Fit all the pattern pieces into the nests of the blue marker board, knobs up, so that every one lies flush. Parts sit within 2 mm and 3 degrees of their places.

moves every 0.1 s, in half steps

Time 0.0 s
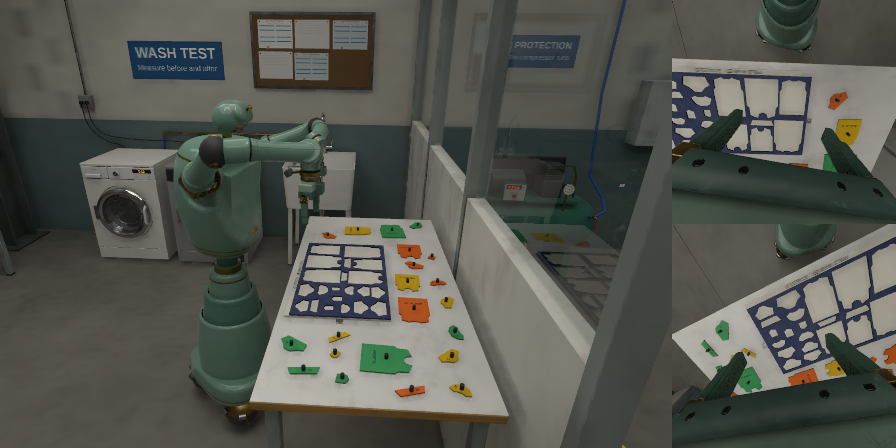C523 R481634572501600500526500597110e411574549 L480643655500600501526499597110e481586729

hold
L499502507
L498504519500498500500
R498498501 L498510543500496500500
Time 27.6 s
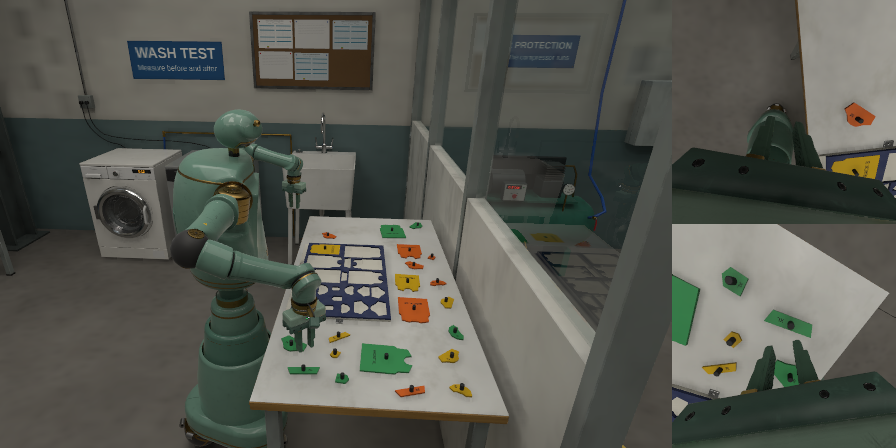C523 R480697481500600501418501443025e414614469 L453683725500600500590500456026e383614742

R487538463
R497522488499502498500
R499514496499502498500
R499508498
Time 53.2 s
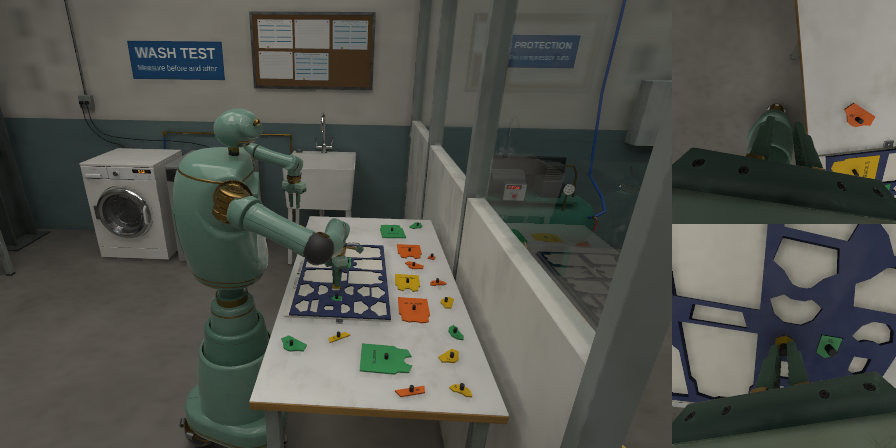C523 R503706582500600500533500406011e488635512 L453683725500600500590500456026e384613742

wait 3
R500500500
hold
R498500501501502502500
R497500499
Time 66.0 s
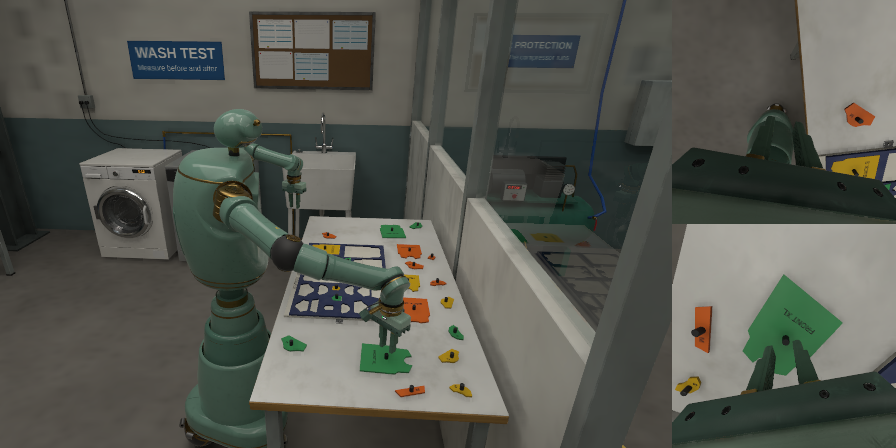C523 R539703488500600501433499574025e470626487 L454683725500600500590500456026e384613742

R500512500
hold
hold
hold
R499508503
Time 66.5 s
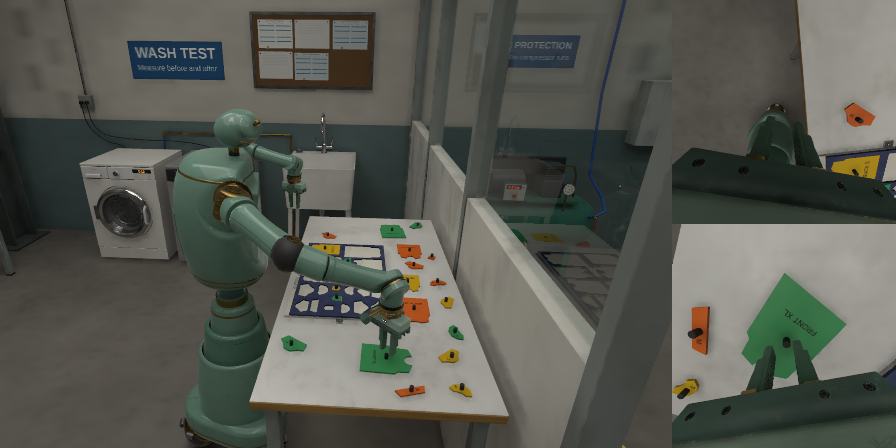C523 R539705488500600501433500574025e470626487 L453683725500600500590500456026e384613742

R499518506
R499524506
R499526503
R498520501
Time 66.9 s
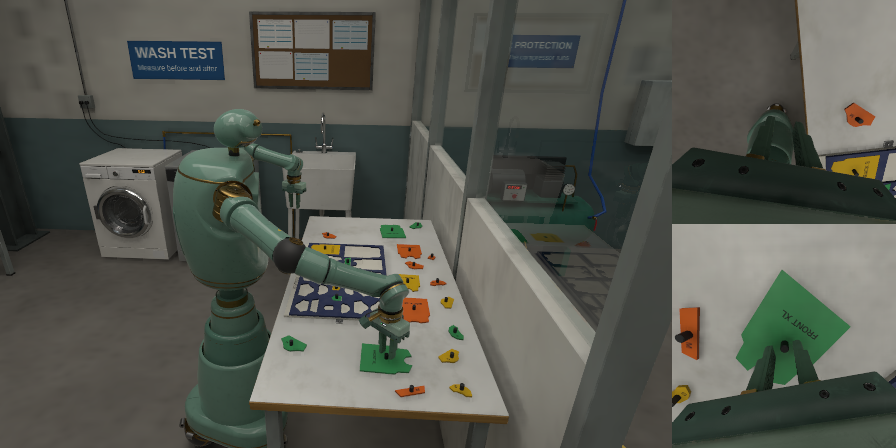C523 R539709489500600501433499574025e471629488 L454683725500600500590500456026e384613742

R500514500
hold
hold
hold
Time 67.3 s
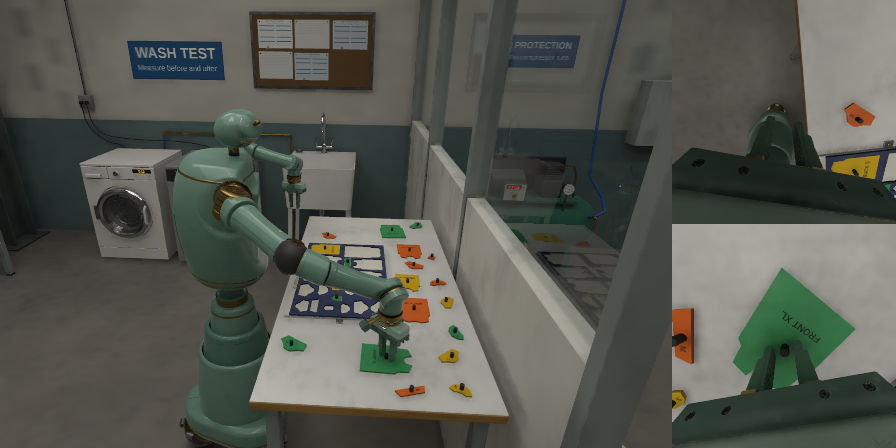C523 R539711489500600501433499574025e471630489 L454683725500600500590500456026e384613742

R498498501500500500474
hold
R499500498
hold
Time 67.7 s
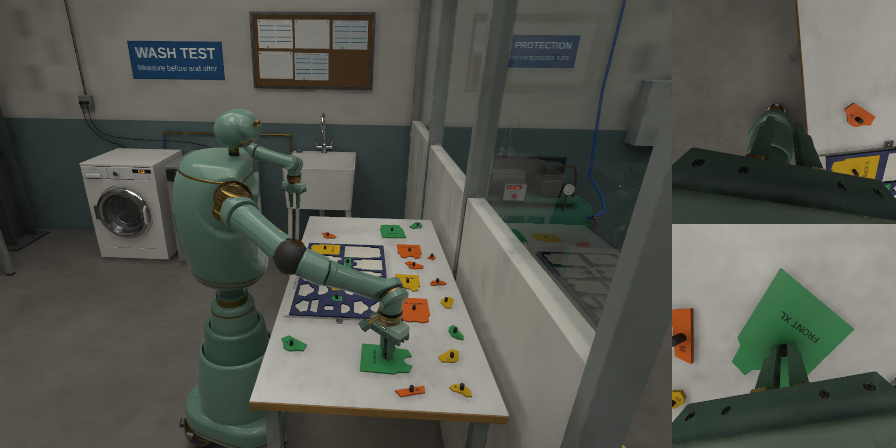C523 R539711489500600501433500574011e471630489 L453683725500600500590500456026e384613742

R500492500
R498478501
R497462507
R493450519
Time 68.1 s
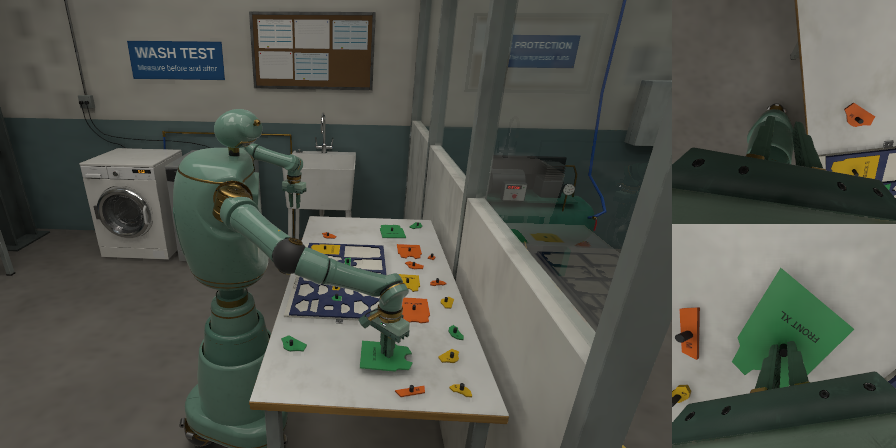C523 R539707489500600501433500574011e470628487 L454683725500600500590500456026e384613742

R486444543
R474442573
R466456600501498502500
R460476620e502484499
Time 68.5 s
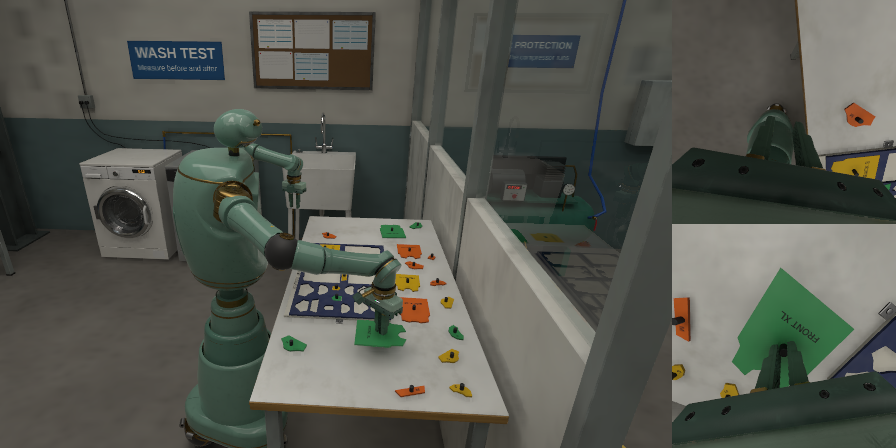C523 R535696503501600500433501574011e466623483 L453683725500600500590500456026e384613742

R457494630501498502500e513490508
R456500633
R455500631501498502500
R455500631
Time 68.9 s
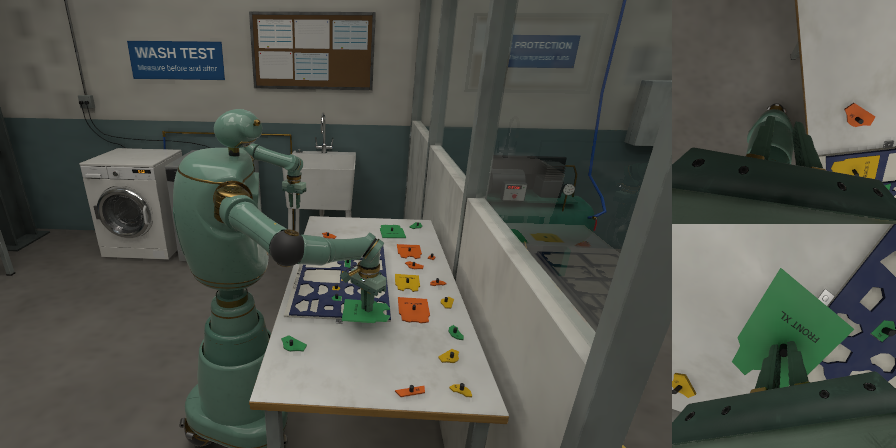C523 R527696527501600500432501573011e470622486 L454683725500600500590500456026e384614742

R455500631501498502500
R456498633
R455498634503498501500
R455500631e555500571
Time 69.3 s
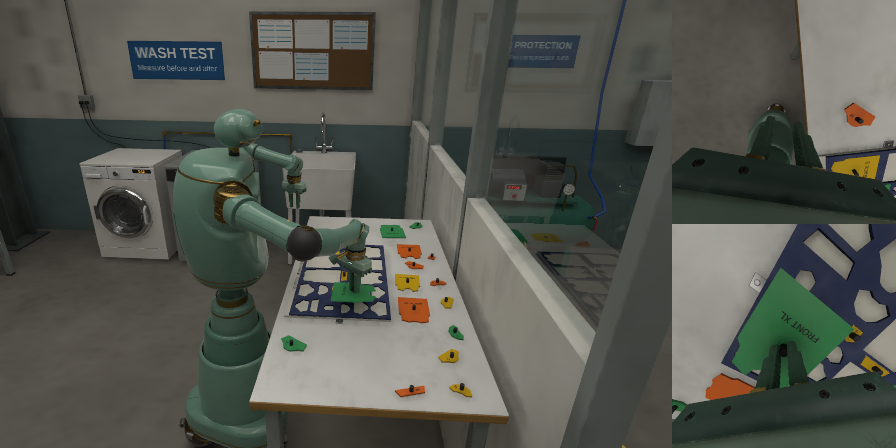C523 R517695558500600500431500573011e481623497 L454683725500600500590500456026e384613742

R455500631500498500500
R457498630500498500500
R457498630
R457498627503498501500
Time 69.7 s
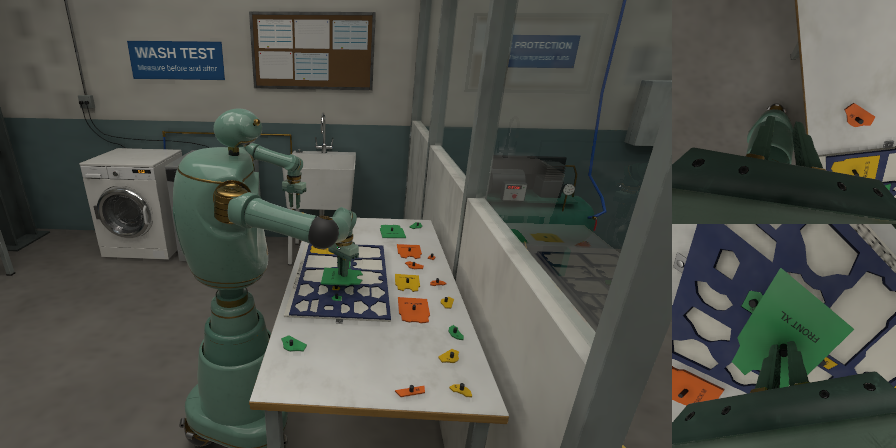C523 R508696586500600500431500572011e492623517 L454683725500600500590500456026e384613742

R457498627
R456498628502498499500
R455502631
R457508630502498499500
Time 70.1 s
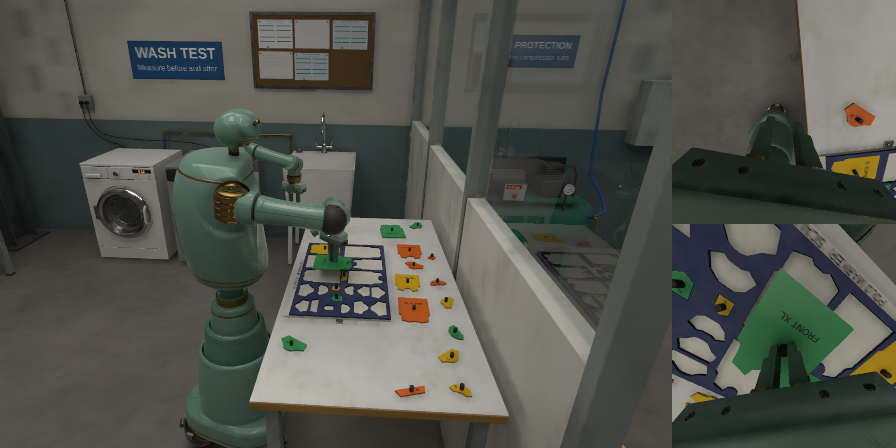C523 R500696610501600500430500571011e498624542 L454683725500600500590500456026e384613742

R461518618
R467530599
R477534573
R488532539
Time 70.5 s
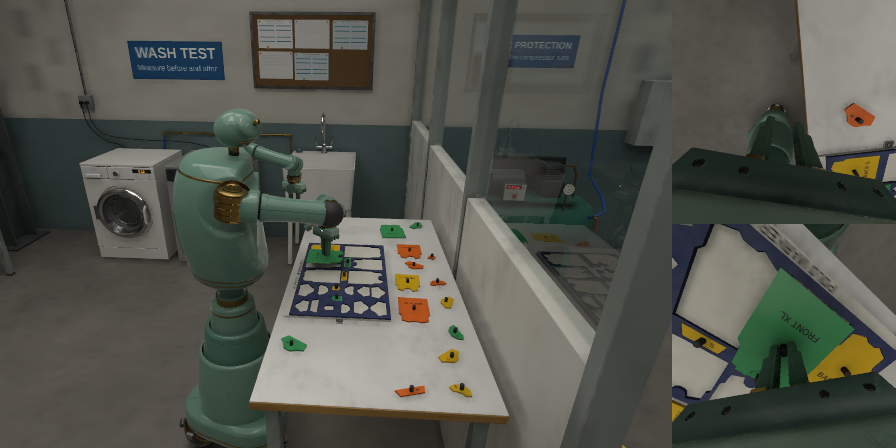C523 R491701634501600500429500571011e496628564 L453683725500600500590500456026e384613742

R496524515
R499516503
R500508500
R500506500
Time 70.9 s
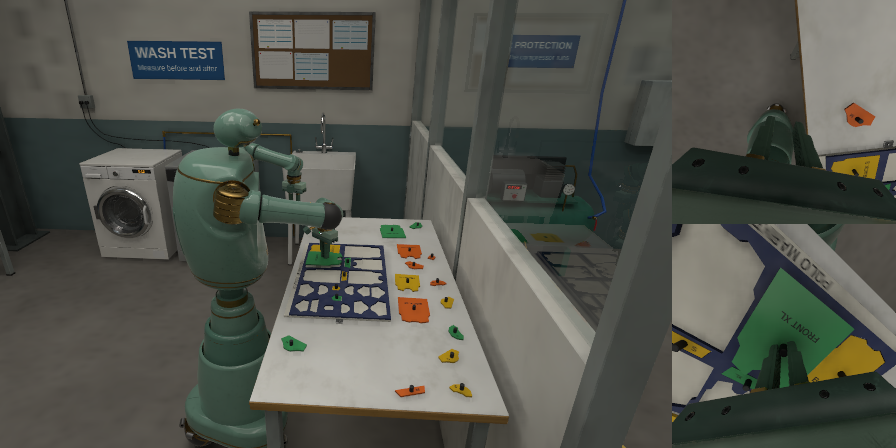C523 R491705637501600501429500571011e495631566 L454683725500600500590500456026e384613742

hold
hold
hold
hold
R501500497
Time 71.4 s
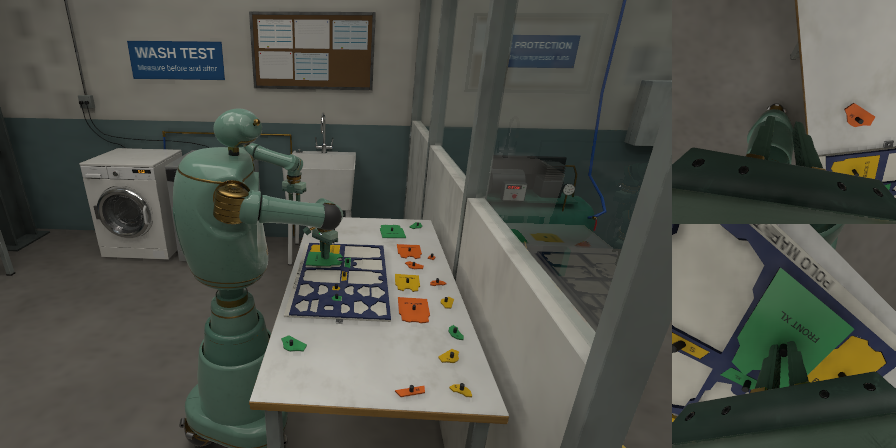C523 R491706637501600501429500571011e495632566 L453683725500600500590500456026e384613742

R499502496500498500500
R498504497
R499506498
R500508500
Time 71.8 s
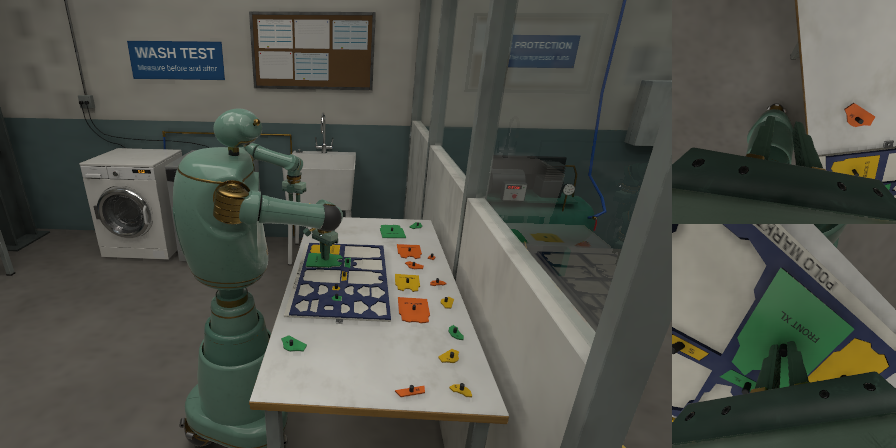C523 R491707636501600501429500570011e494632565 L453683725500600500590500456026e384613742

R500510500
R499510498
R499506498
hold
hold
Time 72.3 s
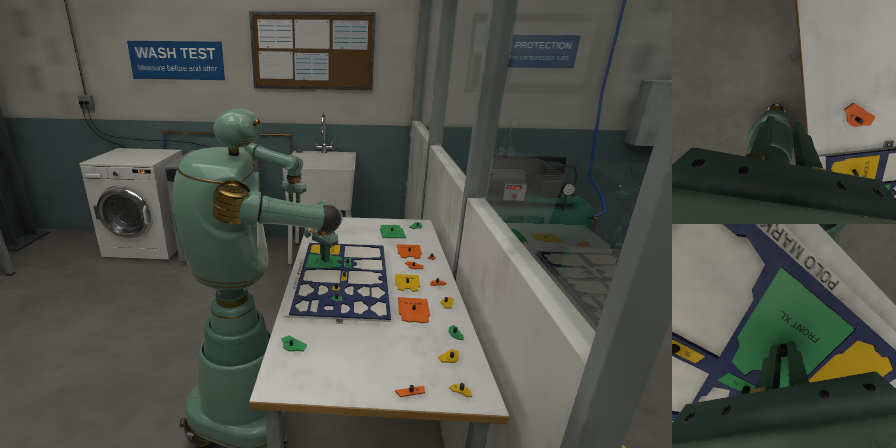C523 R491709636501600501429500570011e494634566 L453683725500600500590500456026e384613742

R500502500500500500515
hold
hold
hold
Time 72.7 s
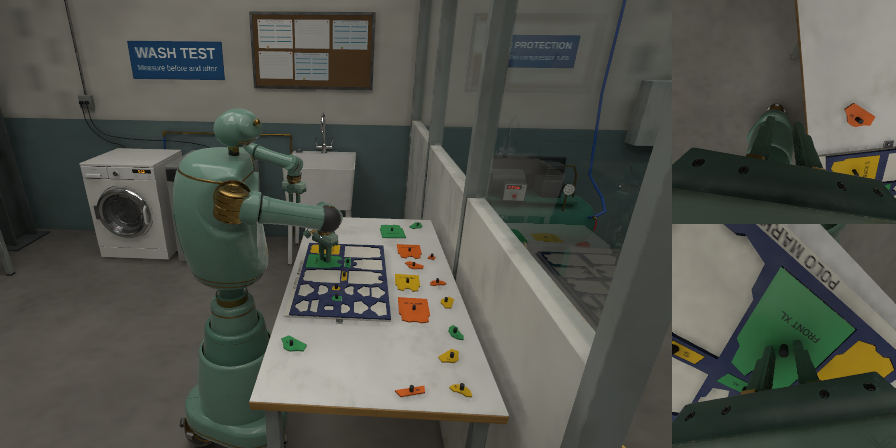C523 R491709636500600501429500570026e494634566 L454683725500600500590500456026e384613742

R499492498
R499480498
R500466500
R498450501
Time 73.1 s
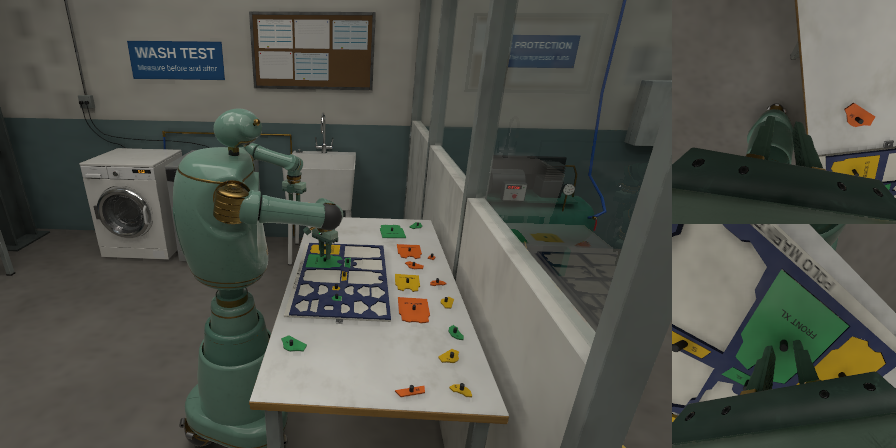C523 R491704636501600501429500570026e495631565 L454683725500600500590500456026e384613742

R500438500
R500432500
R500442500
R500458500
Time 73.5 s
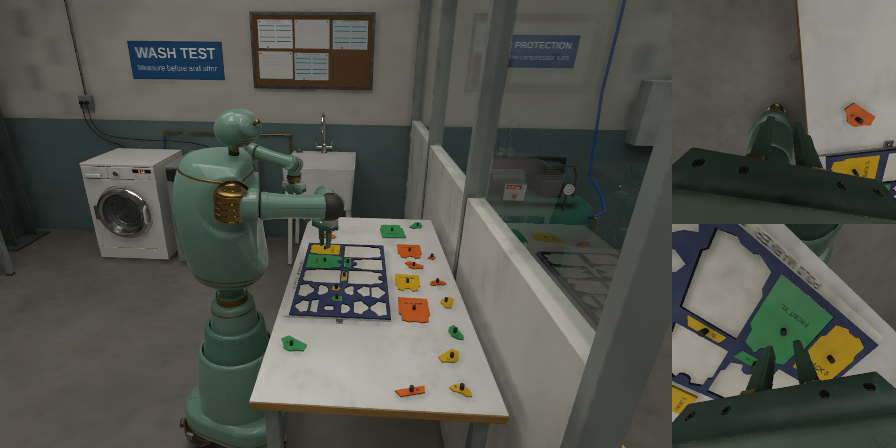C523 R491693636501600501429500570026e496623564 L453683725500600500590500456026e384613742

R500476500
R499490498
hold
hold
hold
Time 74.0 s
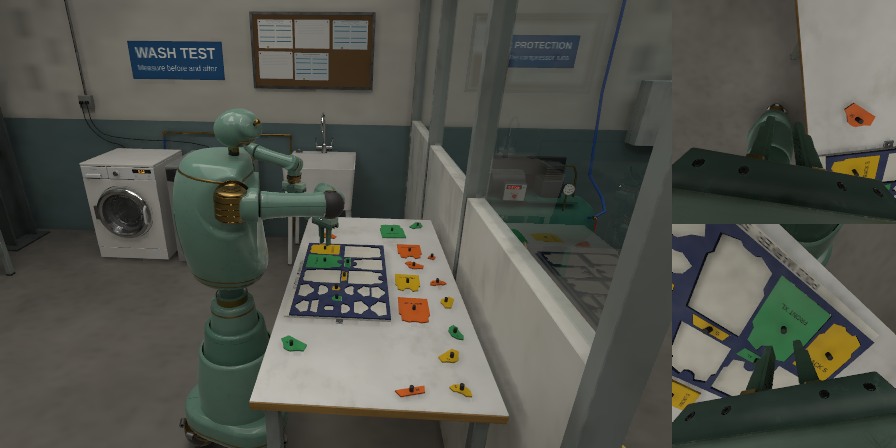C523 R491690636501600501429500570026e497620564 L453683725500600500590500456026e384613742

B500497502
B500490508
B499479517
B498468526
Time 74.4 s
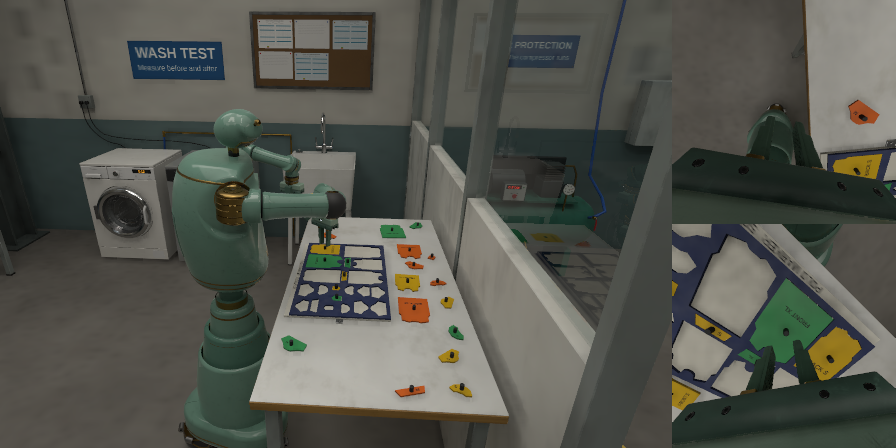C523 R490690634501600501426500568026e498620562 L450684721500600499591500460026e381613737

B498459534
B499451541
B499445545
B499442547
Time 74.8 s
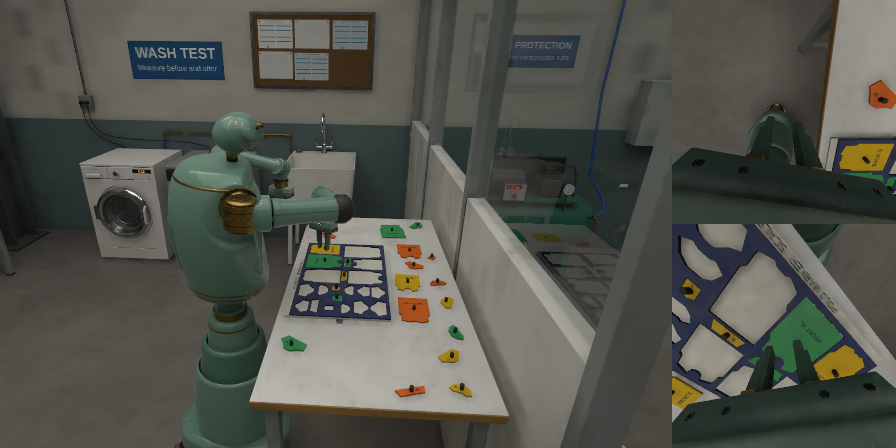C523 R489690623500600501419500558026e505620555 L439684705500600499596500471026e369613715

B498439550
R499498498 B498442548
B499445545
B499451540
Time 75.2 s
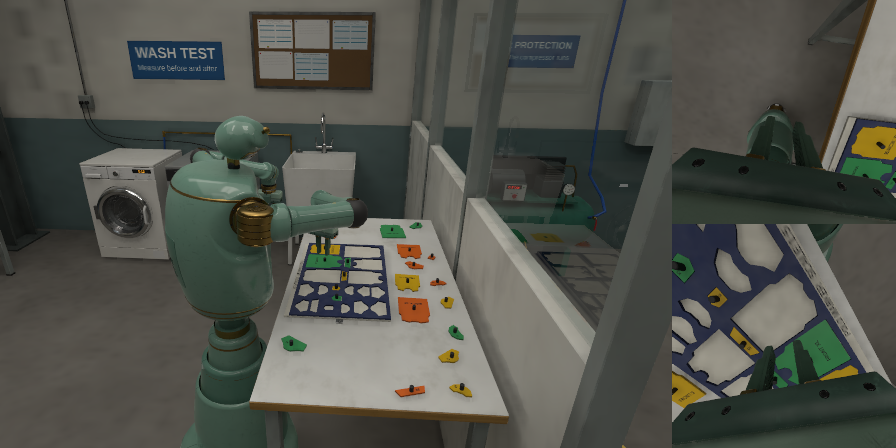C523 R489689612500600501411500546026e515620546 L428683686500600500599500485026e357613685

B498458535
B498468526
B499478518
B500489509
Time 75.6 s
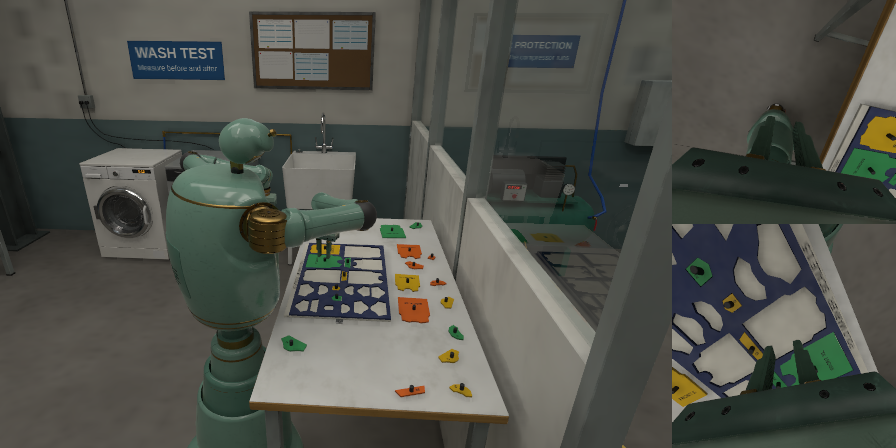C523 R490689606500600501408500540026e521620541 L424683675500600500600500491026e352613668

hold
hold
hold
hold
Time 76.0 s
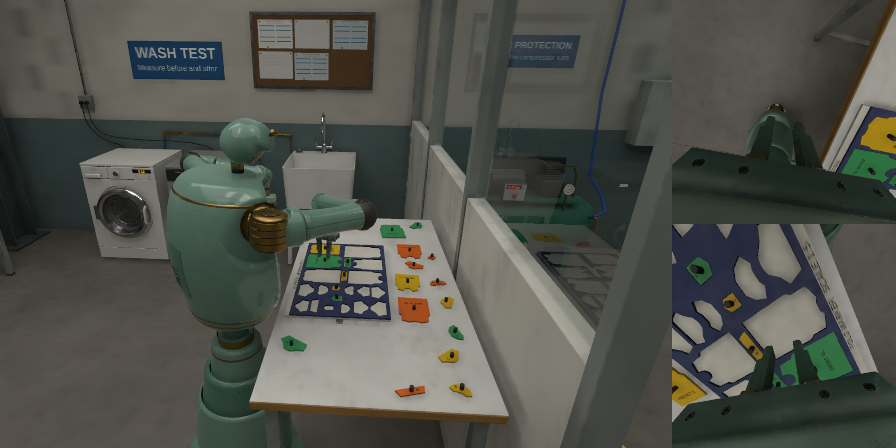C523 R490689606500600501408500540026e521620541 L424683675500600500600500492026e352613667

hold
hold
hold
hold
hold
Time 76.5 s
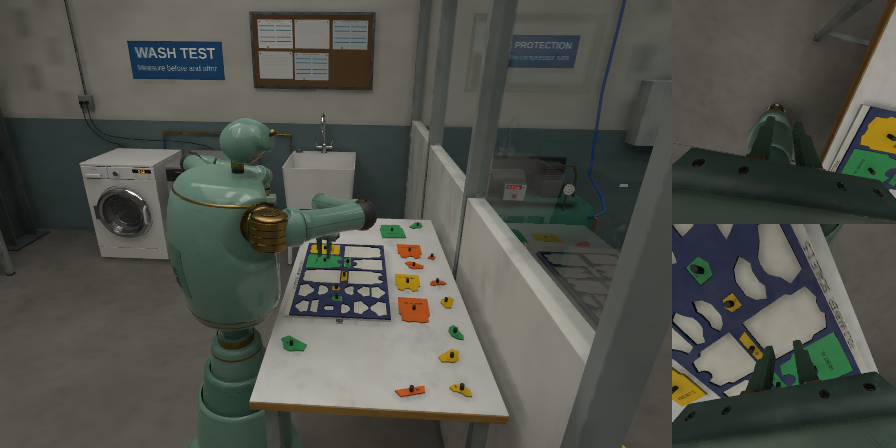C523 R490690606500600501408500540026e521620541 L424683675500600500600500492026e352613667

R510500491500502500500
R522502481500504500500
R546506461500508500500
R567508444500510500500
